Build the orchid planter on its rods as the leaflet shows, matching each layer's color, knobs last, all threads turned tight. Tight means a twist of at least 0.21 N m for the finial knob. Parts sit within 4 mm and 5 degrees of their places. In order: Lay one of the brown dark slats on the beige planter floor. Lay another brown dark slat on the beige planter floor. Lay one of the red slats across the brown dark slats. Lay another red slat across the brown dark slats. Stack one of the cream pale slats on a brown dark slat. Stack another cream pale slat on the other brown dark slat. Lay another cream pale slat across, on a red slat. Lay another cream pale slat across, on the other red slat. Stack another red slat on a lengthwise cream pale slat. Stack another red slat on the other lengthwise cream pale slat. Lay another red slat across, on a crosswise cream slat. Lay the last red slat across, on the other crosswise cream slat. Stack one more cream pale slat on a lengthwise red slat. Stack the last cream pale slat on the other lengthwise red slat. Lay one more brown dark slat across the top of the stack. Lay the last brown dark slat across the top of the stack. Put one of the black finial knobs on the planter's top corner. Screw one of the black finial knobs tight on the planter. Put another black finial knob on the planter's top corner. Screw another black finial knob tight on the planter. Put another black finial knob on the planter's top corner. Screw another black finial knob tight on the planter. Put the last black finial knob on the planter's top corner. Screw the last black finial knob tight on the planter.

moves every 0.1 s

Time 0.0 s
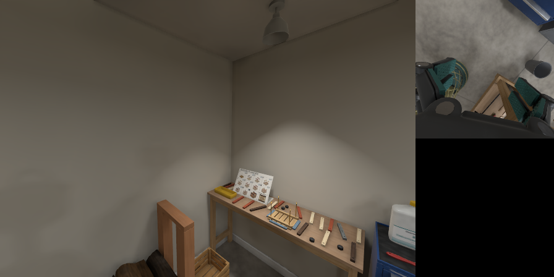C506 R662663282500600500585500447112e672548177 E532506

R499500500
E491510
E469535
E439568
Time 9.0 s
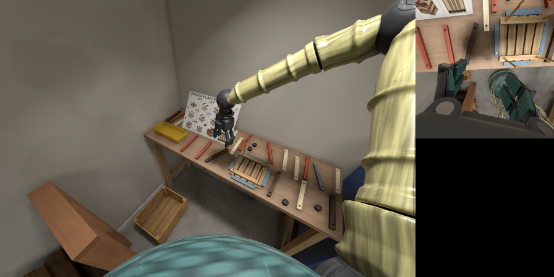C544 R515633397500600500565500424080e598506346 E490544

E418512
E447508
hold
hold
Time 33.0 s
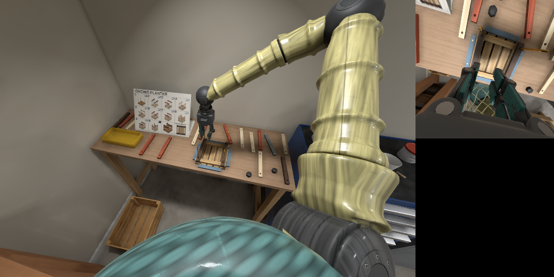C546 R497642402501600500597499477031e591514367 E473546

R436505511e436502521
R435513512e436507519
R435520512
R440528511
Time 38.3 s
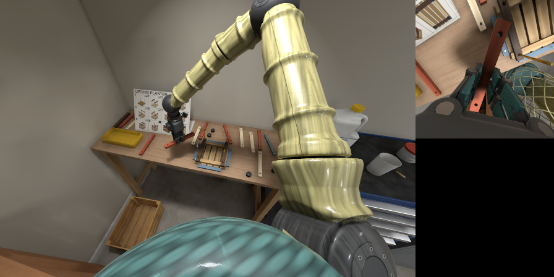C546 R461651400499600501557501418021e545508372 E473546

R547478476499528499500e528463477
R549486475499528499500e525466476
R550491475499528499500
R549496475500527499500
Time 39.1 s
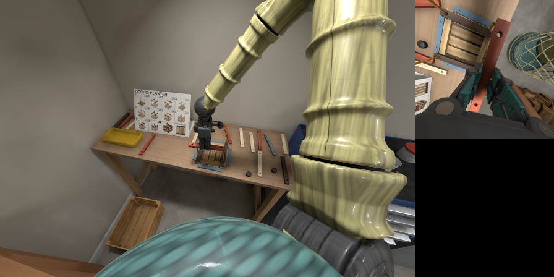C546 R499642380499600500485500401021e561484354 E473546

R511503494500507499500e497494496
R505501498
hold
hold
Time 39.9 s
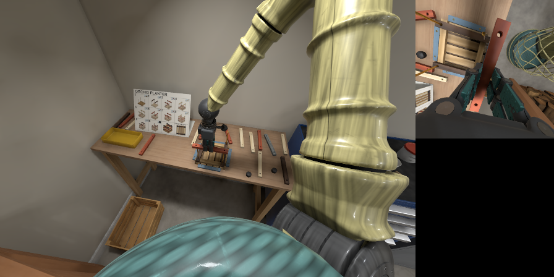C546 R503643378500600500477500403021e561483353 E473546

hold
hold
hold
hold
R500500505
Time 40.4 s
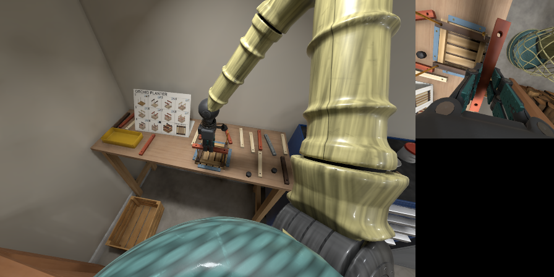C546 R503643378500600500477500403021e561483353 E473546

R501500510
R501501512
R501502512
R501503509
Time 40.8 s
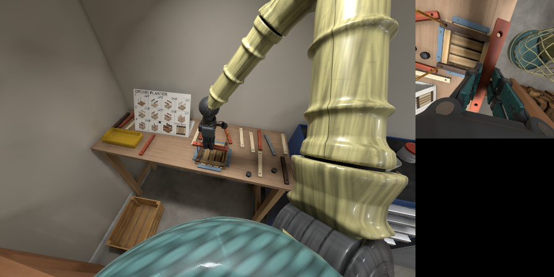C546 R504644382500600500477500403021e563485355 E473546

R500504505
R500504502
R500505500
R500506499
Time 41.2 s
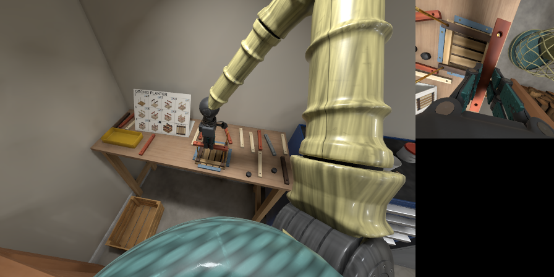C546 R504646384500600500477500403021e563487356 E473546

R500506499
hold
R499501500
hold
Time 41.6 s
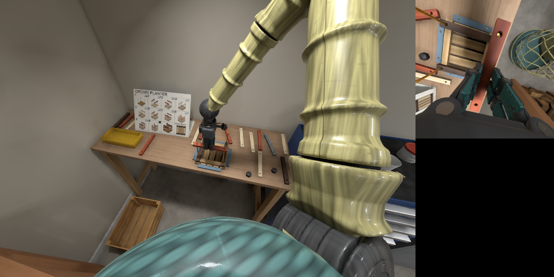C546 R504647384500600500477500403021e562488357 E473546

hold
R500506500
R500514499e488505506
R500524499e479510510
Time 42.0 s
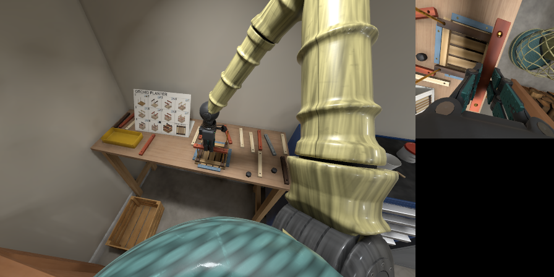C546 R504652384500600500477500403021e559489359 E473546

R499532500e474516514
R499537500e470520517
R500537500e469521516
R500534499e469520514
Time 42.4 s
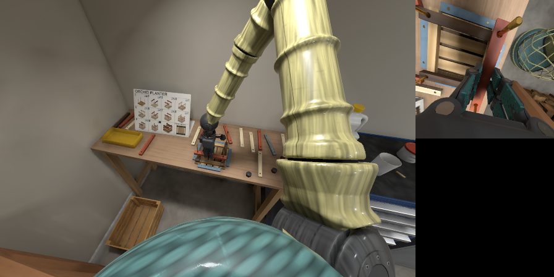C546 R504668384500600499477499403021e547497365 E473546

R500530499e472518511
R500521499e478513507
R500512500e487508504
R499504500
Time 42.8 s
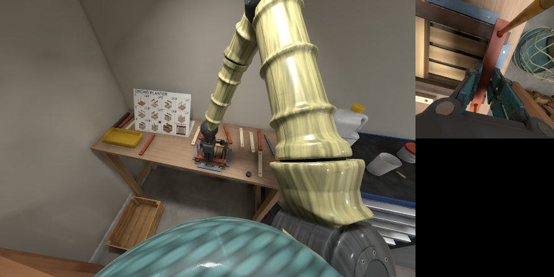C546 R504676384500600500477500403021e538503369 E473546

R500501499500500500510
hold
hold
hold
hold
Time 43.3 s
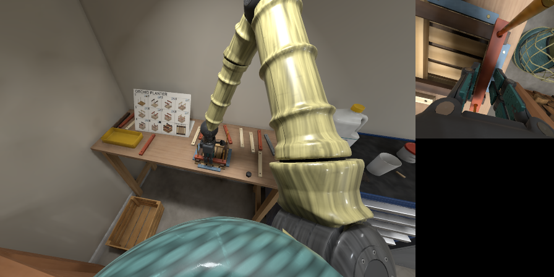C546 R504676384500600500477500403031e538504369 E473546

hold
R500495500
R500488500
R500477500
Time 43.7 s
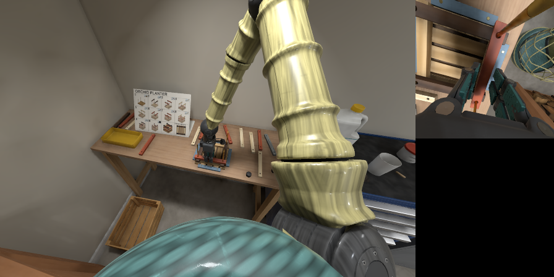C546 R504672384500600500477500403031e540502368 E473546

R499467500
R500455499e536473481
R499447500500499500500e541471477
R491446502500497500500e540475478
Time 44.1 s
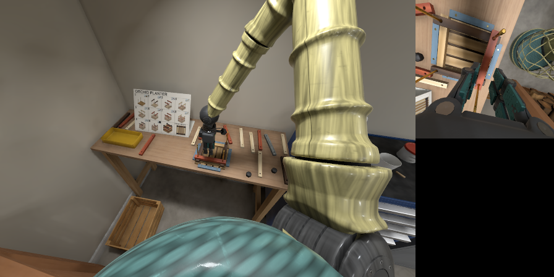C546 R503652384500600500478500402031e555491361 E473546

R481453506500494500500e529485485
R462472514499487500500e506502501
R446491520499480499500
R438502522499477499500
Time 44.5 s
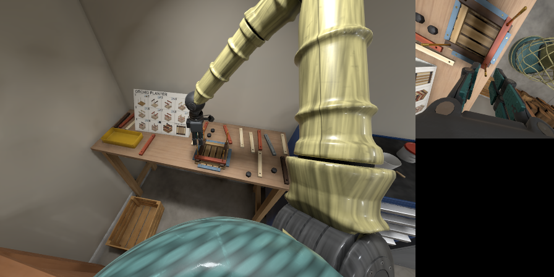C546 R486642391501600500500500400031e558491360 E473546

R438502522500477500500
R440500521500477501500e469526519
R439501521500476501500
R438505521501476501500
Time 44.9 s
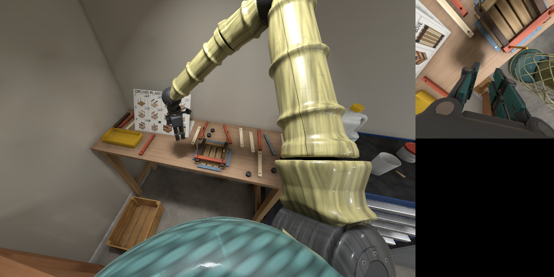C546 R460642400501600499535499406031e545502369 E473546

R438510521501476501500
R440516521500477501500e461537516
R443522520500477501500e457540514
R445529519501476501500e457544512
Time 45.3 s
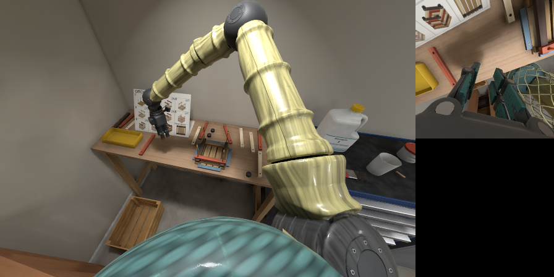C546 R435649409501600499565499424031e528519376 E473546

R447534518501476501500e458548510
R449539517501477501500e458553508
R452540517501477501500e460553504
R454540516501477502500e461553501
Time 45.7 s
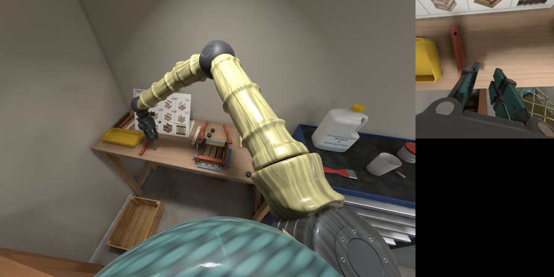C546 R417663416501600499585498447031e510541380 E473546

R456537515501478502500
R462532512501482501500
R471526509502486501500
R480517506502490501500
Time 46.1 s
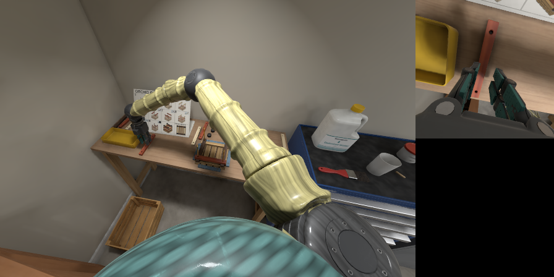C546 R400678422500600499596499473031e496561378 E473546

R488510504501494501500
R494505502501497501500
hold
hold
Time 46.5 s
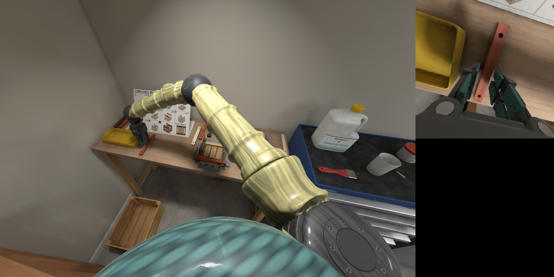C546 R398680423500600500597500477031e493566377 E473546

hold
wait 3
R502502500
R504504501
R503506501500501500500
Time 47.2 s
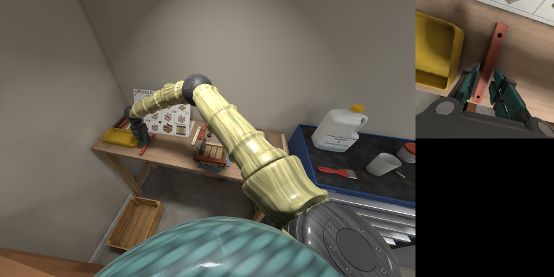C546 R399681424500600500597500477031e493566377 E473546

R502507500
R501509499
R500511500
R500509500
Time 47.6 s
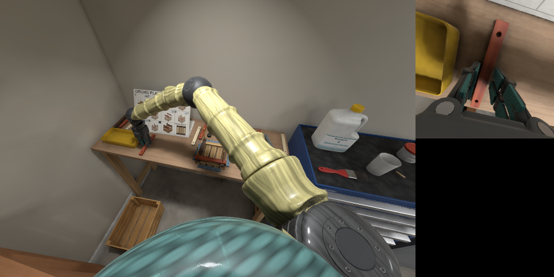C546 R399685424500600500597500476031e493569377 E473546

R500506500
hold
hold
hold
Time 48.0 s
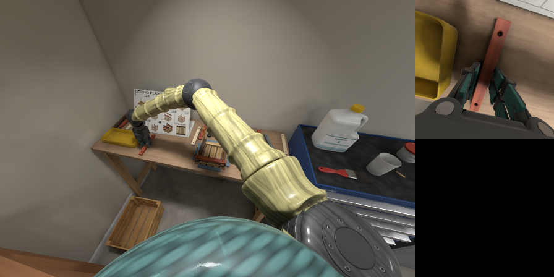C546 R399687424500600500597500476031e493570377 E473546

R500500500500500500469
hold
hold
hold
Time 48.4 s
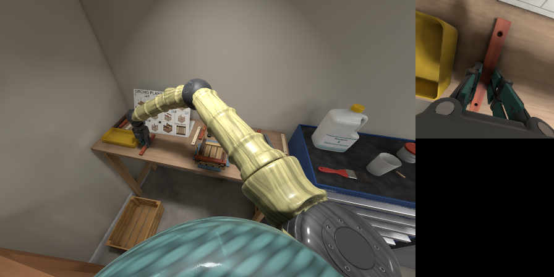C546 R399687424500600500597500476021e493570377 E473546

R500497500
R500492500
R502483500
R507474499500501500500e509476503
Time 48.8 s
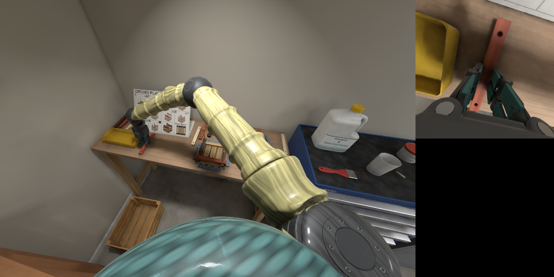C546 R400683424500600500597500476021e494567378 E473546

R518467498500507500500e518466506
R533464497500515499500e530456507
R545462497499520499500e540453508
R550460497499523500500e544449505
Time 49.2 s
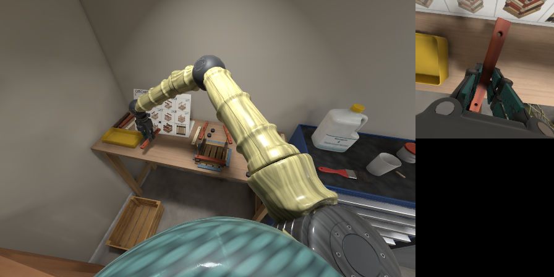C546 R409670423500600501593501462021e506549380 E473546

R552461496499524500500
R553460496499524499500
R554464496498524499500
R557469496499524499500
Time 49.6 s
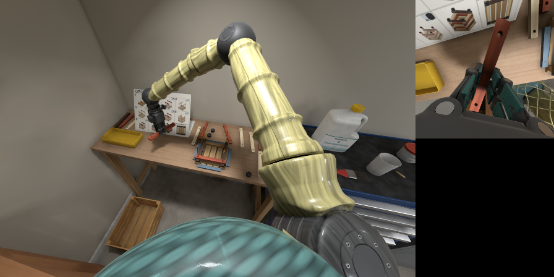C546 R431653421499600501574501432021e527528380 E473546

R560476496499524499500e545463491
R563482495499525499500e545466489
R563489495499524499500e545473489
R564495495499524499500e544478489
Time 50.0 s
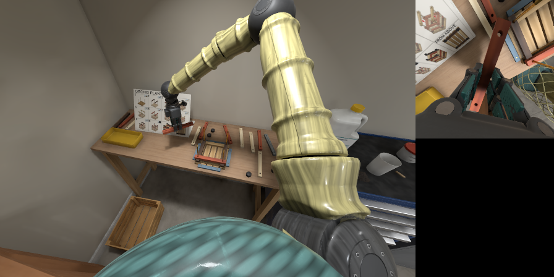C546 R457644419499600501545501411021e547513375 E473546

R566498495499525499500e543480488
R566499495499525499500e543482487
R564499495500523499500e540484486
R562500495500522499500e538485485
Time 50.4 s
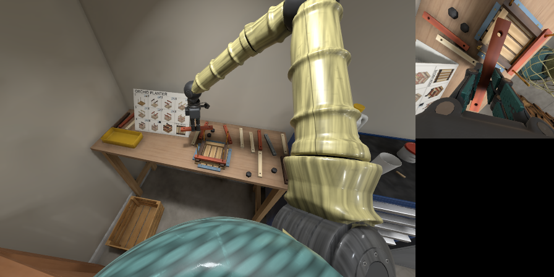C546 R488643416499600500506500400021e565505369 E473546

R554500496500520499500e533487486
R545500497499517499500e526490488
R533500498499513499500e518493491
R520500498500508499500e511496494
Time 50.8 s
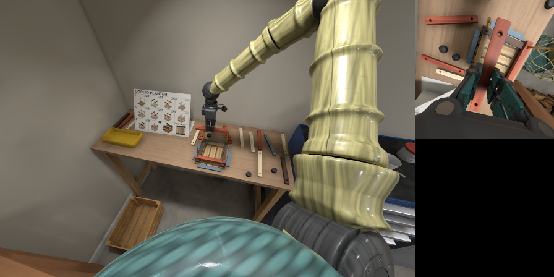C546 R508643414499600500481499402021e578501364 E473546

R511499499500504499500e505497497
Re501499499
hold
hold
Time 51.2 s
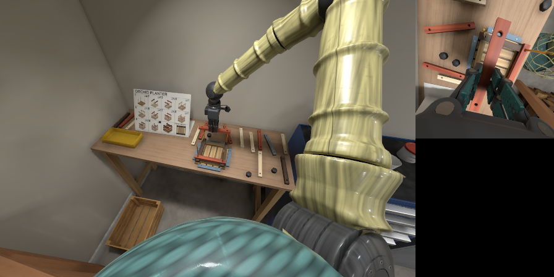C546 R511643414500600500477499403021e579501363 E473546

hold
hold
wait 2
R501500505
R503500510
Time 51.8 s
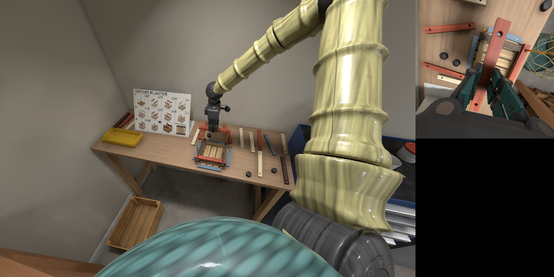C546 R511643415500600500477500403021e580501364 E473546

R504501512
R504502511501501500500
R503503508
R501503505
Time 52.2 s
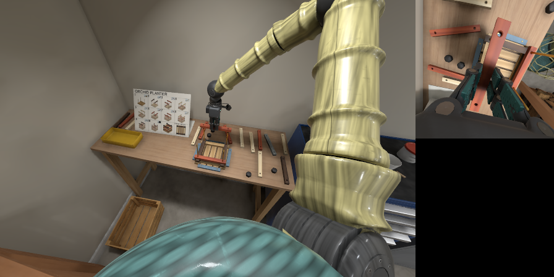C546 R513644419500600500477500403021e580503365 E473546

R500504502
R500505500
R500506499
R499505499
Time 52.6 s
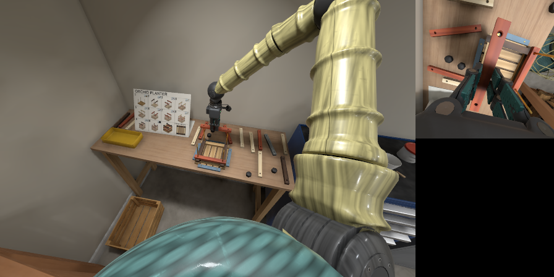C546 R513647420500600500477500403021e580505366 E473546

R499503499
hold
hold
hold
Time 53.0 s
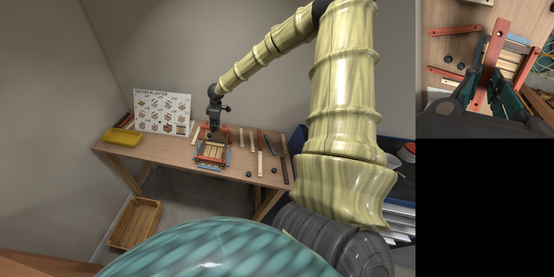C546 R513647420500600500477500403021e579505366 E473546

R500506499
R500514500
R499524500
R499533499e487516513
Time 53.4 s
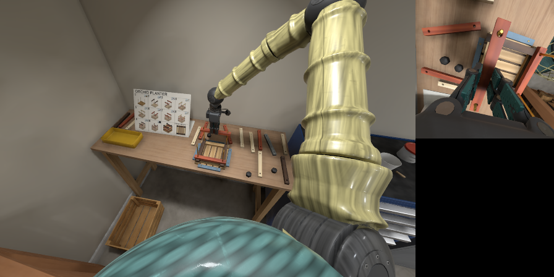C546 R513655420500600500477500403021e578508369 E473546

R500537499e485518514
R499537499e486520514
R499534499e488521513
R500530499e489518511
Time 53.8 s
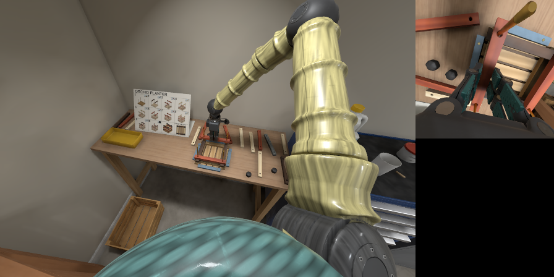C546 R513671420500600500477500403021e571517375 E473546

R500521499e492513507
R499512500e495508504
R500504499e498503502
R500501499500500500510e499500501
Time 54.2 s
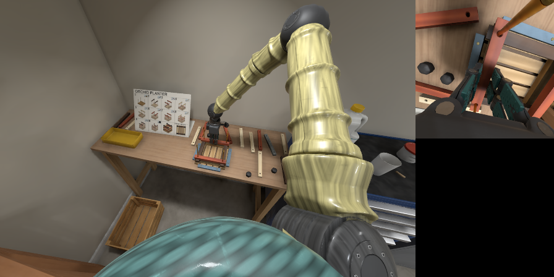C546 R513676420500600500477500403021e569521377 E473546

Re499500500
hold
hold
hold
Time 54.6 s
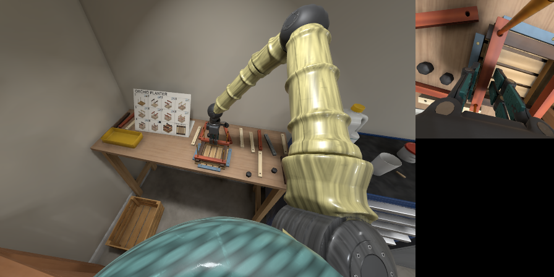C546 R513676420500600500477500403031e569521377 E473546

hold
hold
R500494500
R500487500
R499476499
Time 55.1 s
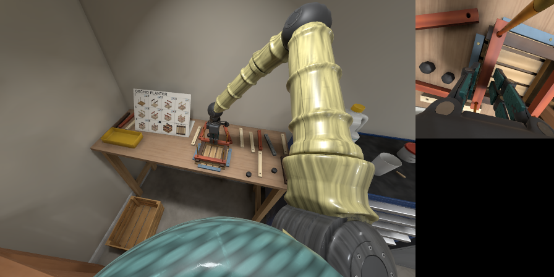C546 R513674420500600500477500403031e570519376 E473546

R499465499e512479488
R500453500e516473483
R499445500500499500500e519471479
R492446501500495500500e516476482
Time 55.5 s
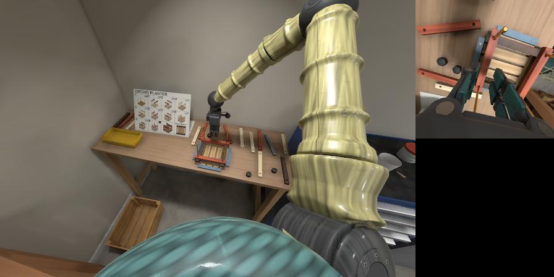C546 R513655420500600501477500403031e577508369 E473546

R483453504499490499500e508484489
R471474507499482499500e494499501
R461493510500474500500e483512511
R456502511500470500500
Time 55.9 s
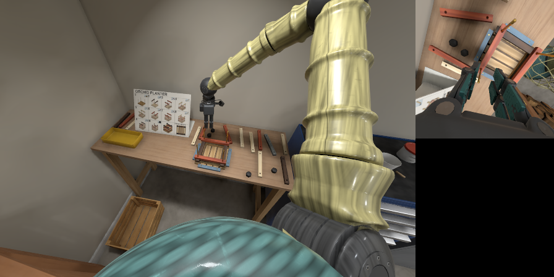C546 R504642423500600500497500400031e576507368 E473546

R457503511500470500500
R459508510500471500500
R462516508500471500500
R469527507500470500500e477528517
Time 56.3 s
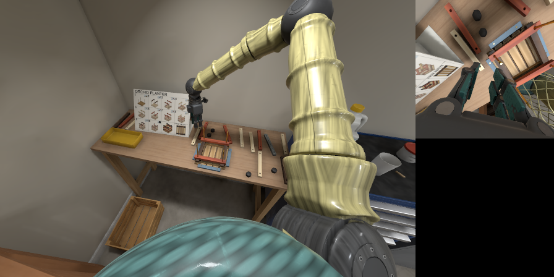C546 R484646428501600500545500411031e565516376 E473546

R477535506500470501500e481531516
R487540502500470501500e489532514
R495542500500470501500e494531512
R499542500501472501500e497531511
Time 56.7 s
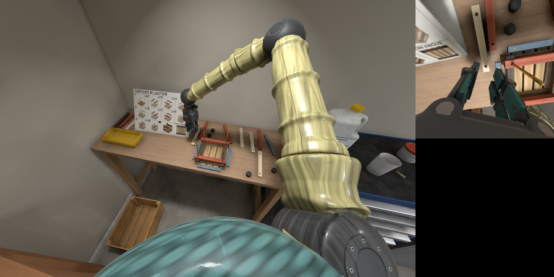C546 R478660429501600499576499435031e559530382 E473546

R500540499501473501500e498531510
R500534499500477501500e498527508
R500527499500482500500
R500518499501488500500
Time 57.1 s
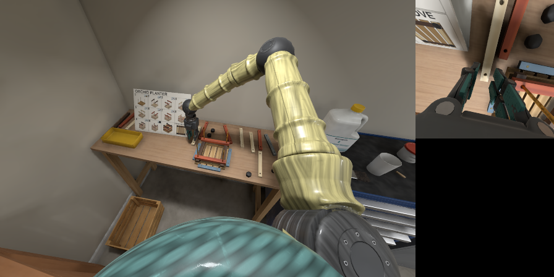C546 R478676429500600499595500468031e558541385 E473546

R499510499501492501500
R499503499
R500501499500499500500
hold
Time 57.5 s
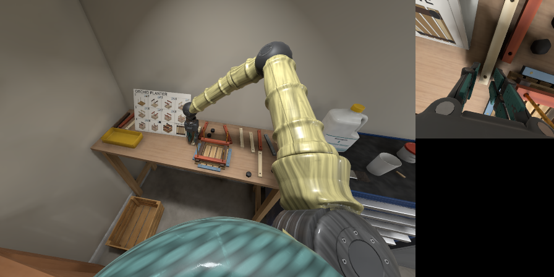C546 R478680429500600500597500478031e558544386 E473546

hold
hold
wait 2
R501504500500501500500
R502508500
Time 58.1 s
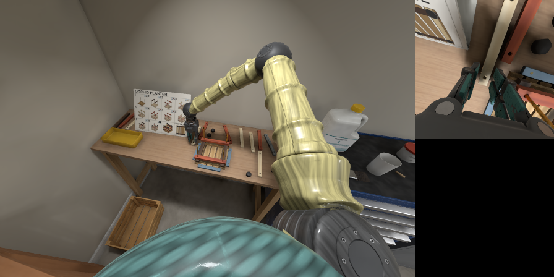C546 R479681429500600500597500477031e558544386 E473546

R502512500
R501513500
R500511500
R499506500
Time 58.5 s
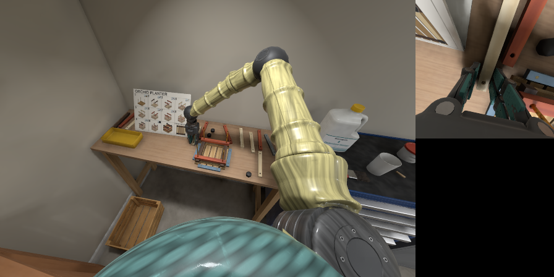C546 R479686429500600500597500477031e557547387 E473546

hold
hold
hold
R500500500500500500469
hold
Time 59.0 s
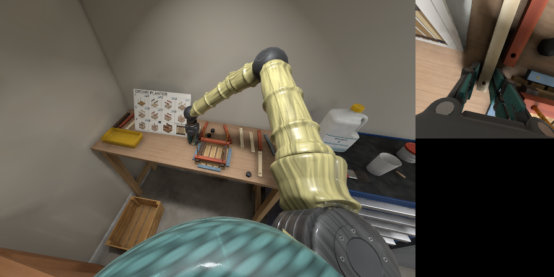C546 R479686429500600500597500477031e557548387 E473546

hold
hold
R500497499
R500492499
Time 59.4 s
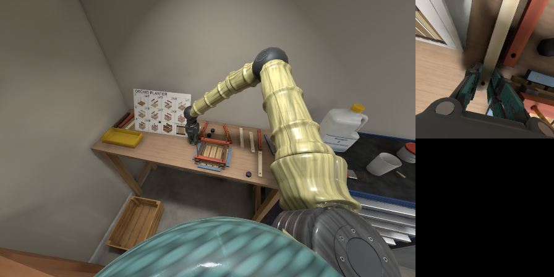C546 R479686430500600500597500477021e557548387 E473546

R498486496
R494482489
R489484479
R483492467
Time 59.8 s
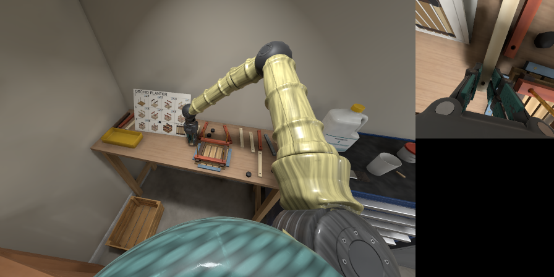C546 R477681426500600500597500477021e557542386 E473546

R483503469e481492499
R489515480
R496519492
R500514498
